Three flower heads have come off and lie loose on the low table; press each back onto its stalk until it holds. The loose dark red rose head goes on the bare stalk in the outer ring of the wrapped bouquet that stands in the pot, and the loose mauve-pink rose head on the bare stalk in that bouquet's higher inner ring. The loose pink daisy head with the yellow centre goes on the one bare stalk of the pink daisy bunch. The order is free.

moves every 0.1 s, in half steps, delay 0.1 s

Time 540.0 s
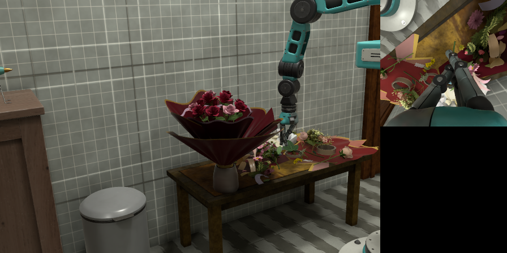C515 R595615620500600500400500505000t500519620i519511631m500529633r481509631

Rt500512488i500499500m500482499
Rt500513488i500499499m500483499
Rt500513487m500484499
Rt500503495i500507501m500493500r500507501
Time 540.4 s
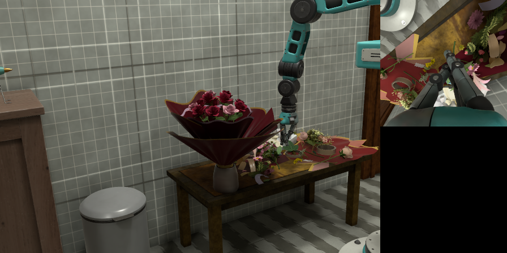C515 R595615620500600500400500505000t500517620i519507631m500526633r481508631

Rt500477506i500521501m500510499r500522501
Rt500448509i500538499m500526496r500540498
Rt500422500i500544494m500540490r500548492
Rt500433497m500533492
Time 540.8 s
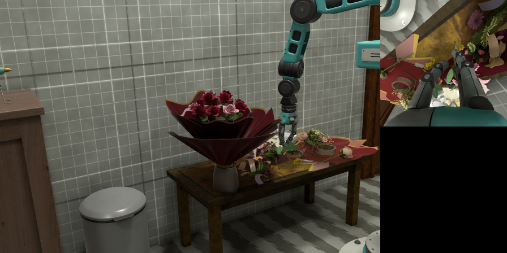C515 R595615620500600500400500505028t500493627i519530632m500536632r481532632

Rt500453492m500519494
Ri500514495m500511495r500510496
hold
Rt500498498i500505497m500500499r500501499
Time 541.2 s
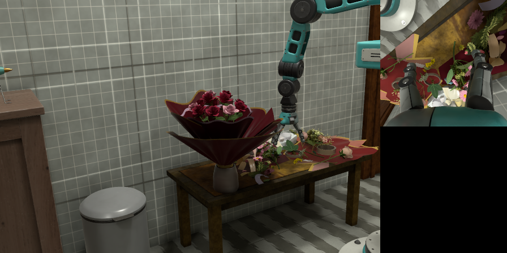C515 R595615620500600500400500505106t500437622i519558625m500563624r481561624

R499502502500508500500t500504499i500498498m500496499r500496499
R501504502500518500500t500508500i500493499m500493499r500493500
R501506502500524500500t500510500i500491500m500491498r500490500
R501506502501526502500t500512501i500490500r500490500
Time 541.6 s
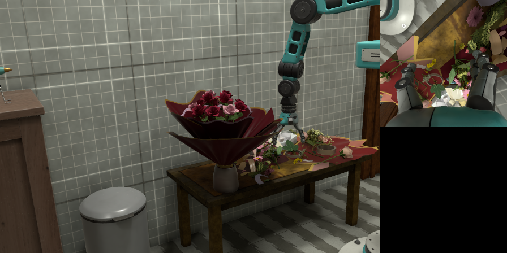C515 R595616620500600500401500514099t500441621i519556623m500555625r481556623

R503506503501528502500t500510500i500489500m500494498r500489500
R503508503500532500500t500508500i500489500m500492499r500489500
R501508502500534500500t500507500i500489500m500490500r500489500
R499506502499534502500t500506500i500489500m500489500r500489500
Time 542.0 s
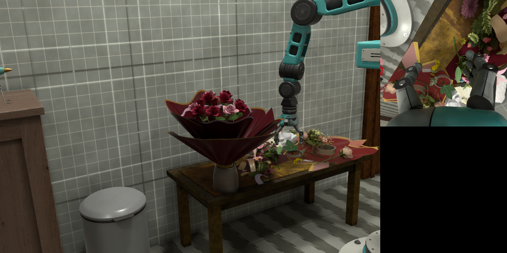C515 R596617621499600500407499536080t500452622i519544623m500547623r481544624

R499506504499536502500t500506500i500489500m500488500r500489500
R501508504502538501500t500507500i500489500m500489500r500489500
R501510502502540501500t500508500i500488500m500489500r500488500
R499510502499542502500t500509500i500488500m500489500r500488500
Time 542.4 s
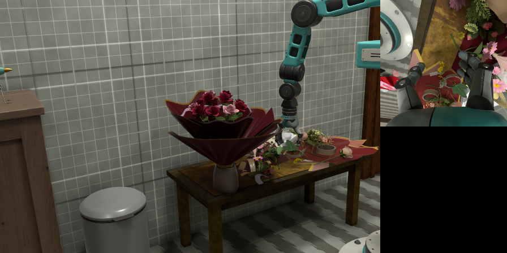C515 R596619621499600501421498561061t500458622i519532623m500534623r481532624

R499508504499542502500t500510500i500488500m500488500r500488500
R499508504499544502500t500510500i500488500m500488500r500488500
R498508501499544502500t500510500i500494500m500488500r500494500
R497510503499546502500t500510500i500494500m500494500r500495500
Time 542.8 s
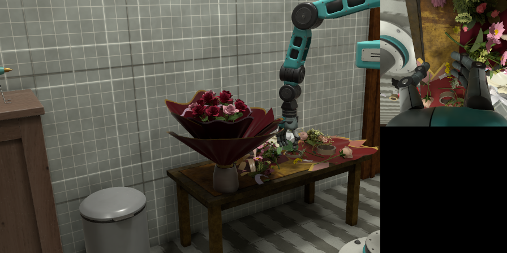C515 R595621622498600501446498584039t500467622i519519624m500521624r481518624

R497510503499546502500t500511500m500495500
R497510503499548502500t500512500
R497510503499548504500t500507498i500496499m500495499r500496499
R495510503499548504500t500502500i500500499m500499500r500499500
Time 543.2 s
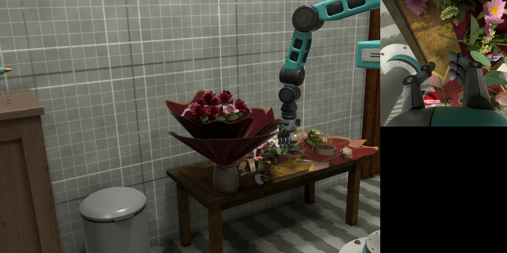C515 R595623623497600502479497598022t500479622i519515624m500515624r481515624

R495510503499548502500t500503500
R495510503499548502500t500505499i500499499m500499499r500498499
R495510503499548502500t500513496i500495499m500494498r500494498
R493510502499548504500t500502500i500501501m500501500r500501500
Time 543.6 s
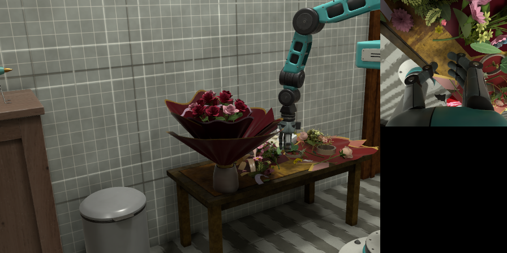C515 R593625624496600503516498599016t500482622i519514622m500513623r481513623

R493510502499548504500t500500501i500502501
R494510505499546504500
R495512503499546504500t500498501
R493512502498546501500
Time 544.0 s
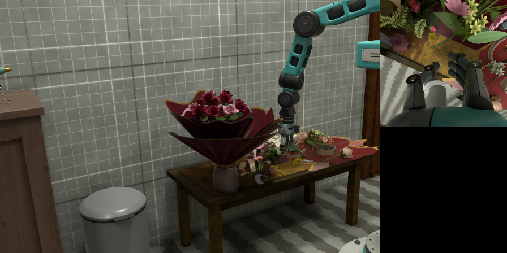C515 R592628624494600504551500586014t500485622i519514623m500514623r481514623

R491510502498546501500
R493510502499544504500
R495510503499544504500
R495510503497542503500
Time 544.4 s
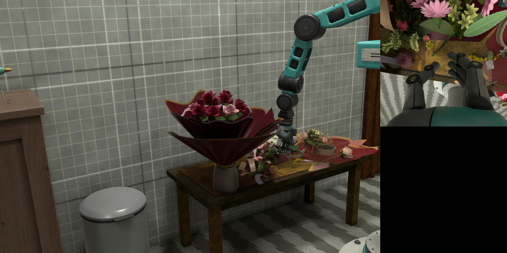C515 R590630625493600504577502564015t500484622i519514623m500515623r481515623

R493510504497540503500
R493508504499538504500
R493508502499536502500
R493510502498536501500
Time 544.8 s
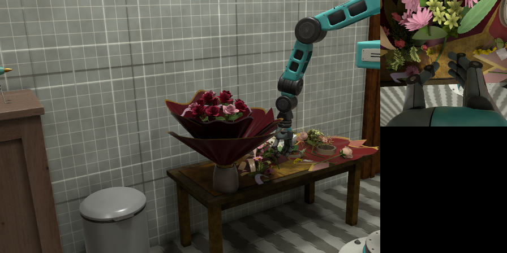C515 R589632625492600505593505537015t500484622i519514623m500515623r481515623

R493510502497534503500
R493508502499532504500
R495506503499528502500
R495506503498526501500
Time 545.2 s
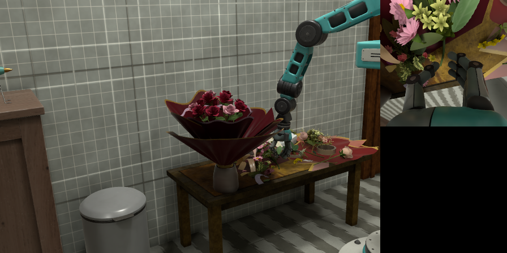C515 R587634626492600505599507512015t500484622i519514623m500515623r481515623

R496508501498524501500
R495508503499520502500
R493506502499512502500
R496506501
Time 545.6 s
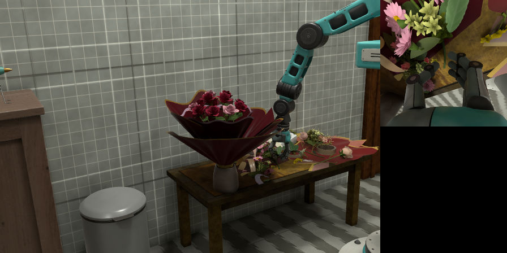C515 R586636626492600506600509495015t500484622i519514623m500515623r481515623

hold
hold
hold
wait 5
R500508500499500496500t500503500i500497500m500497500r500497500
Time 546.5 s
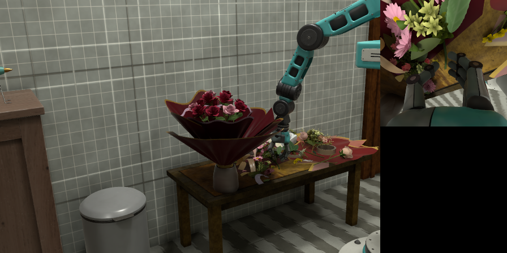C515 R586636626491599505599509495015t500484622i519514623m500515623r481515623

R502516501496500491500t500503499i500498500m500498500r500498500
R502520501498500493500t500509496i500495498m500495498r500495498
R500520500t500501500i500499500m500499500r500499500
R500518500t500505498i500497499m500497499r500497499
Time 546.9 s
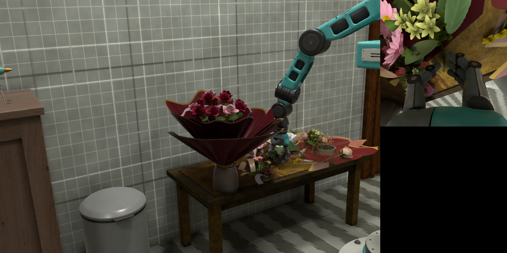C515 R586640626496600504600504494008t500489620i519511622m500512622r481512623

R500516500t500498502i500501501m500501501r500500501
R500510500t500501500i500499500m500499500r500499500
Rt500497502i500501501m500501501r500501501
Rt500498501
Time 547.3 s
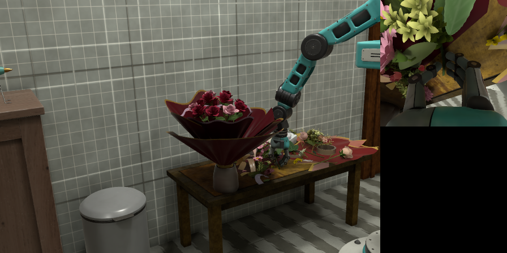C515 R586643626496600504600504494007t500489621i519511623m500511623r481511623

hold
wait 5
R500504500
R500508500
R500506500
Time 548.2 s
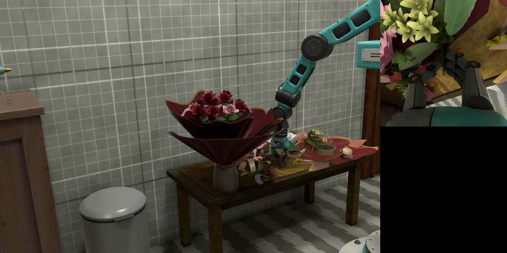C515 R586643626496600504600504494010t500487622i519512623m500512623r481512624

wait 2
Rt500501500i500499500m500499500r500499500
Rt500504499i500497499m500497499r500497499
Rt500501500i500498500m500498500r500498500
Rt500502499i500498499r500498499
Rt500504498i500498499m500498499r500497499
Rt500500501i500499500m500499500r500499500
Rt500503499i500498499m500498499r500498499
Ri500499500r500499500
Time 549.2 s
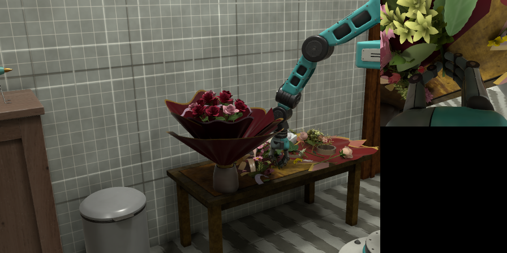C515 R586644626496600504600504494002t500491621i519508622m500509623r481508622

Rt500500501m500499500r500500501
Rt500501500r500500501
Rt500502500i500499500m500499500r500499500
Rt500499501i500500501m500500501r500500499
Rr500500499
R502500499r500501500
R505500497t500499500
R506500495
R508500494500502500500
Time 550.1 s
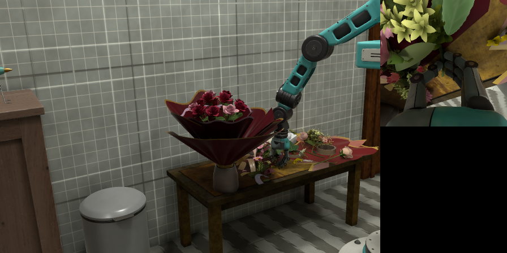C515 R587644626496600504600504494003t500491622i519508623m500508624r481508623

R511500491
R513500491500502500500
R511500491500502500500
R513500491
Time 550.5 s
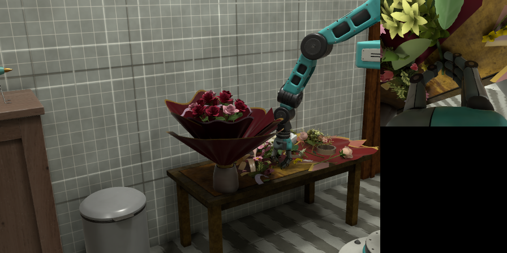C515 R589644624496600504600504493003t500491622i519508623m500508624r481508623

R513500491500502500500
R510500493
R508500494
hold
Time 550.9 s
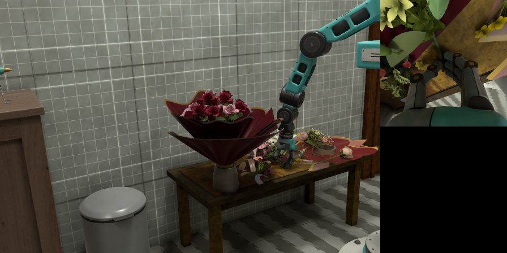C515 R592644623496600504600505492003t500491622i519508623m500508624r481508623

hold
hold
hold
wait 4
R500492500t500497500i500503499m500503499r500503500
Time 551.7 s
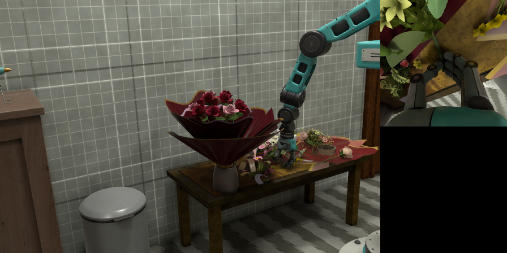C515 R592644622496600504600505492003t500491622i519508623m500508624r481508623

R500482500
R501470498i500503500
R499460496501498498500
R497452495502488494500
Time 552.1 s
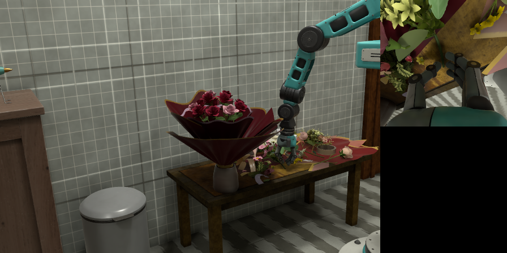C515 R592639622496600505600505492008t500488622i519511623m500511623r481511623

R500454494501478490500
R501470496500482492500
hold
R500498500
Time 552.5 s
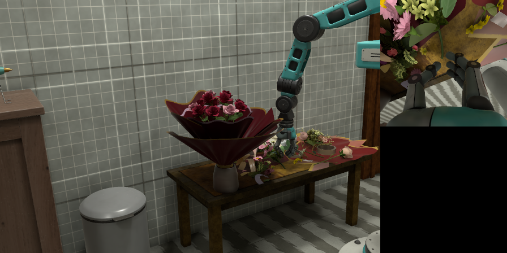C515 R592631621500600505600499504009t500488622i519511623m500511623r481511623

hold
Rt500499500
Rt500492503i500511503m500507503r500511504
Rt500476505i500533504m500524505r500528505
Rt500461504i500557496m500541503r500561494
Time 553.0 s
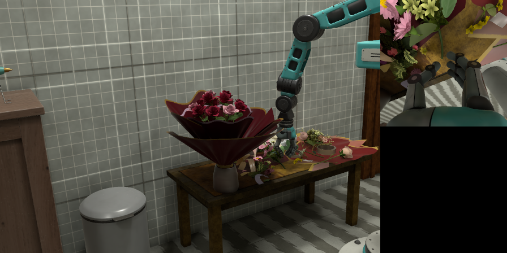C515 R592631621500600505600499504014t500485623i519516625m500514624r481516625

Rt500456499i500560487m500544498r500562485
Rt500466496i500541486m500533495r500548482
Rt500478495i500521489
Rt500489496i500511492r500512491
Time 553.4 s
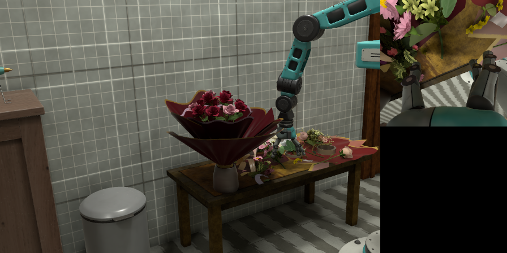C515 R592631621500600505600499504099t500444625i519575617m500558625r481578615

Ri500509493
Rt500499498i500507494m500499500
R500502500t500503499m500495500
Rt500507499m500491500
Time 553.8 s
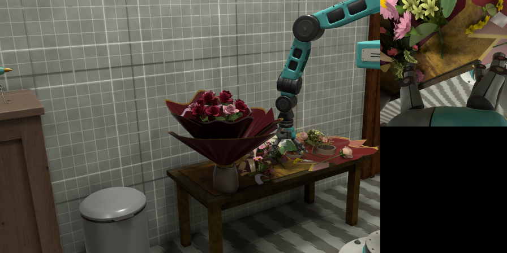C515 R592631621500600505600499504106t500438622i519584610m500562623r481586609

Rt500509500m500489500
Rt500510500m500489500
Rt500509500m500489500
Rt500508499m500489496
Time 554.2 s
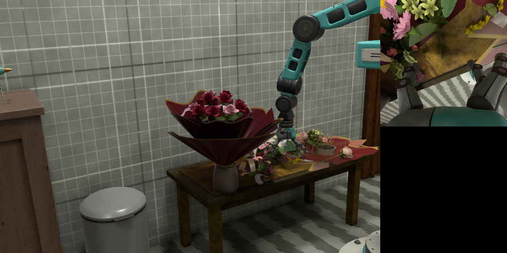C515 R592631621501600505600499504087t500448622i519586608m500549623r481586608

Rt500506499m500489492
Rt500506498m500489489
Rt500507496m500490489
Rt500508493m500490492
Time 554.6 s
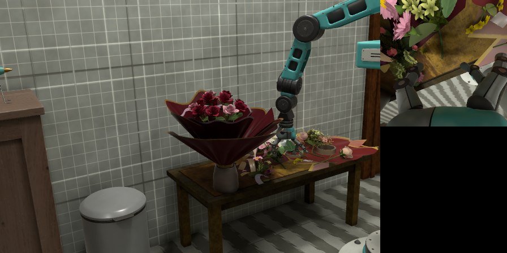C515 R592631621500600505600499504065t500455621i519586608m500535615r481586608

Rt500509491m500490496
Rt500509488m500490498
Rt500510491m500490500
Rt500508494m500492500
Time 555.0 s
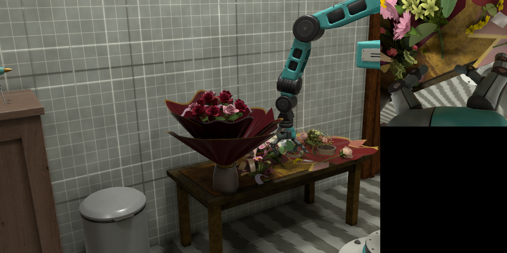C515 R592631621500600505600499504042t500466612i519586608m500523609r481586608

Rt500507498m500495500
Rt500506500m500495500
Rt500507501
Rt500506501
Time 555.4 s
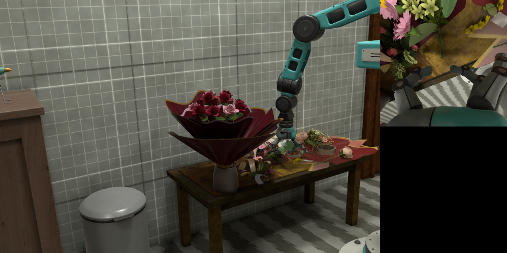C515 R592631621500600505600499504028t500474607i519586608m500517609r481586608

Rt500505500
Rt500505500
Rt500504500
Rt500505500
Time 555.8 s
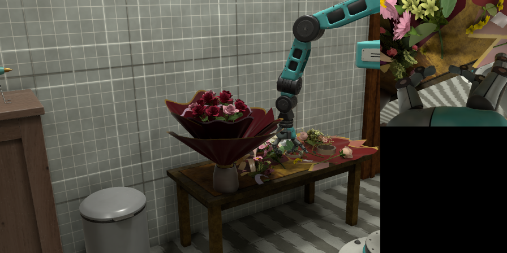C515 R592631621500600505600499504020t500479608i519586608m500515609r481586608

R498510499500502500500t500505500m500498500
R497532495499508496500t500501499m500498499
R496548493497512495500t500503497i500499501m500492496r500498502
R499550496499508498500t500502499i500501500m500499500r500501500
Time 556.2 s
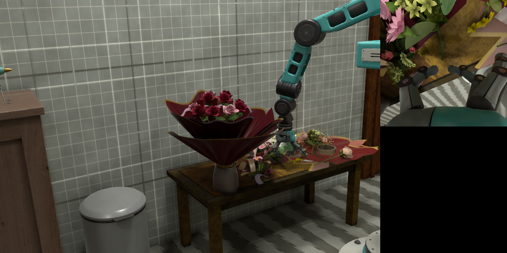C515 R592636620503600504600497500015t500483608i519586608m500513609r481586608

R501544498t500502499m500497499r500500501
R500534500t500501501m500503502r500501500
R500522500
hold
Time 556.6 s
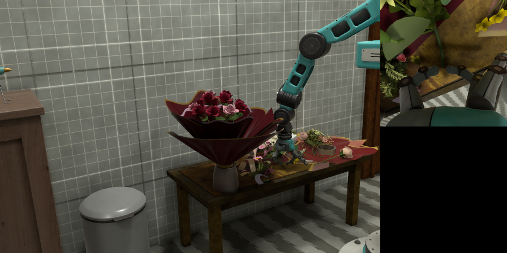C515 R592644620503600504600497497011t500485607i519587608m500511608r481586608

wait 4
Rr500502498
hold
hold
R500508500
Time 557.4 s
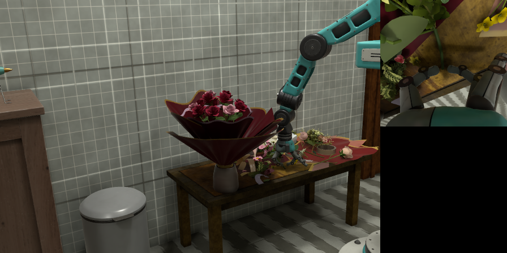C515 R592645620503600504600497497013t500485608i519587608m500513609r481585610

R498514499
R498512501
R500508500
hold
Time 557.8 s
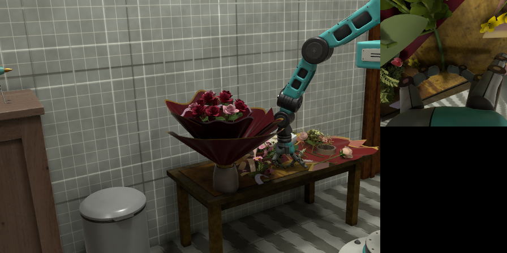C515 R591647620503600504600497497013t500485608i519587608m500513609r481585610

R500502500
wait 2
Rt500502500m500498500r500501499
Rt500505500m500495500
Rt500505500
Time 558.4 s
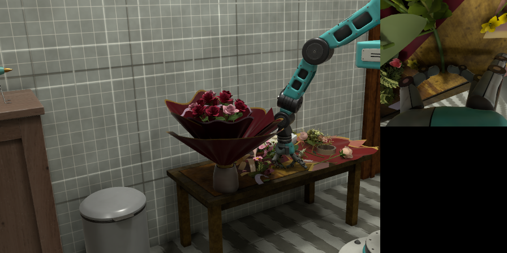C515 R592647620503600504600497497012t500485608i519587608m500512609r481584610

Rt500505500m500495500r500502498
Rt500504500m500495500
Rt500504500m500495500
Rt500504500m500496500
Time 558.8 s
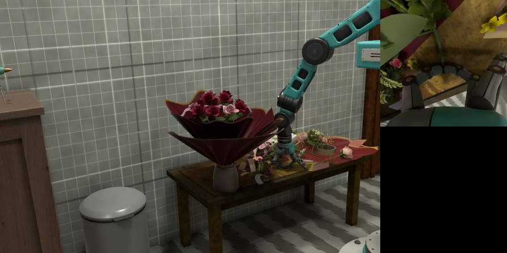C515 R592647620503600504600497497001t500490608i519587608m500507609r481584610

Rt500500499m500498499
Rt500502497i500498502m500495496r500501499
Rt500503497i500494505m500493495r500497502
Rt500503497i500494505r500495504
